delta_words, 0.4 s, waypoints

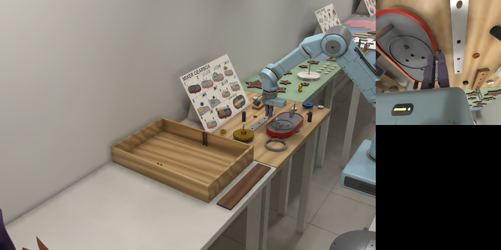R 349 776 1606, 0 100 0, -80 0 60, 6. Base. Camera 1702, -2 46 89, 100 4 0

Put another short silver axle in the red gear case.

R right 47 down 9 near 7 tipright 1 close 6 B500500500
